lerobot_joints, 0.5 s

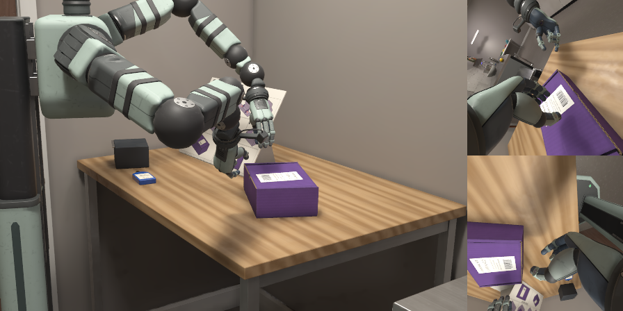R joints 54 55 119 123 62 10 110, 430 -95 909, 60 72 -35, -50 -1 -87, 18, tips 13 18 104, 12 61 106, 5 36 62, -8 34 55. L joints 117 17 24 89 -12 -29 -88, 519 66 926, 6 -3 -100, -2 100 -3, 35, tips 13 -15 105, 18 -63 105, 4 -64 105, -10 -64 102. Torso joints 761. Base. Camera 104 -1508 1307, 21 95 -25, 98 -21 1
{"right_j1.pos": 53.6, "right_j2.pos": 54.8, "right_j3.pos": 118.6, "right_j4.pos": 123.4, "right_j5.pos": 62.4, "right_j6.pos": 10.1, "right_j7.pos": 109.6, "right_grip.pos": 22, "right_thumb_x.pos": 12.5, "right_thumb_y.pos": 18.1, "right_thumb_z.pos": 104.0, "right_index_x.pos": 12.5, "right_index_y.pos": 61.1, "right_index_z.pos": 105.6, "right_middle_x.pos": 5.4, "right_middle_y.pos": 36.2, "right_middle_z.pos": 62.0, "right_ring_x.pos": -8.1, "right_ring_y.pos": 34.1, "right_ring_z.pos": 55.4, "left_j1.pos": 117.5, "left_j2.pos": 16.5, "left_j3.pos": 23.8, "left_j4.pos": 89.4, "left_j5.pos": -11.6, "left_j6.pos": -28.9, "left_j7.pos": -87.6, "left_grip.pos": 44, "left_thumb_x.pos": 12.9, "left_thumb_y.pos": -15.3, "left_thumb_z.pos": 104.6, "left_index_x.pos": 17.6, "left_index_y.pos": -63.3, "left_index_z.pos": 105.2, "left_middle_x.pos": 3.6, "left_middle_y.pos": -63.5, "left_middle_z.pos": 105.5, "left_ring_x.pos": -10.2, "left_ring_y.pos": -64.1, "left_ring_z.pos": 102.1, "t1.pos": 760.9, "forward.pos": 0.0, "left.pos": 0.0, "turn_left.pos": 0.0}

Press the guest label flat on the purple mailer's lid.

{"right_j1.pos": 53.6, "right_j2.pos": 54.8, "right_j3.pos": 118.6, "right_j4.pos": 123.3, "right_j5.pos": 62.4, "right_j6.pos": 10.0, "right_j7.pos": 109.5, "right_grip.pos": 22, "right_thumb_x.pos": 12.6, "right_thumb_y.pos": 18.2, "right_thumb_z.pos": 104.0, "right_index_x.pos": 12.4, "right_index_y.pos": 60.8, "right_index_z.pos": 105.6, "right_middle_x.pos": 5.4, "right_middle_y.pos": 36.3, "right_middle_z.pos": 62.2, "right_ring_x.pos": -8.1, "right_ring_y.pos": 34.1, "right_ring_z.pos": 55.6, "left_j1.pos": 125.3, "left_j2.pos": 25.0, "left_j3.pos": 16.7, "left_j4.pos": 91.4, "left_j5.pos": -13.5, "left_j6.pos": -37.9, "left_j7.pos": -91.9, "left_grip.pos": 44, "left_thumb_x.pos": 12.7, "left_thumb_y.pos": -15.5, "left_thumb_z.pos": 104.6, "left_index_x.pos": 17.6, "left_index_y.pos": -63.2, "left_index_z.pos": 105.2, "left_middle_x.pos": 3.7, "left_middle_y.pos": -63.5, "left_middle_z.pos": 105.5, "left_ring_x.pos": -10.3, "left_ring_y.pos": -64.0, "left_ring_z.pos": 102.1, "t1.pos": 760.9, "forward.pos": -0.2, "left.pos": 0.0, "turn_left.pos": 0.0}
